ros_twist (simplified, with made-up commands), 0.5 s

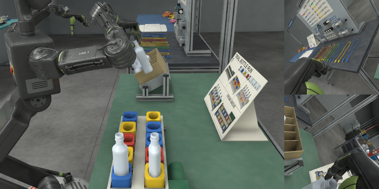R 452 -169 351, 36 -21 -91, 91 29 30, 15, tips 15 32 124, 24 61 125, 6 61 125, -10 43 56, -22 41 51. L 374 414 336, 30 10 -95, -89 -32 -31, 96, tips 15 12 123, 21 -106 124, 4 -106 125, -13 -107 122, -28 -104 102. Base. Camera -144 -1337 654, 43 81 -39, 88 -48 -2

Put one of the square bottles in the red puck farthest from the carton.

right_twist: {linear: {x: -0.089, y: -0.231, z: 0.003}, angular: {x: 0.10, y: 0.19, z: 0.01}}
right_gripper: {position: 0.000}
right_thumb: {thumb_x: 0.000, thumb_y: 0.000, thumb_z: 0.000}
right_index: {index_x: 0.000, index_y: 0.000, index_z: 0.000}
right_middle: {middle_x: 0.000, middle_y: 0.000, middle_z: 0.000}
right_ring: {ring_x: 0.000, ring_y: 0.000, ring_z: 0.000}
right_little: {little_x: 0.000, little_y: 0.000, little_z: 0.000}
left_twist: {linear: {x: -0.001, y: -0.001, z: 0.001}, angular: {x: 0.00, y: 0.00, z: 0.00}}
left_gripper: {position: 0.096}
left_thumb: {thumb_x: 0.000, thumb_y: 0.000, thumb_z: 0.000}
left_index: {index_x: 0.000, index_y: 0.000, index_z: 0.000}
left_middle: {middle_x: 0.000, middle_y: 0.000, middle_z: 0.000}
left_ring: {ring_x: 0.000, ring_y: 0.000, ring_z: 0.000}
left_little: {little_x: 0.000, little_y: 0.000, little_z: 0.000}
cmd_vel: {linear: {x: 0.000, y: 0.000}, angular: {z: 0.000}}
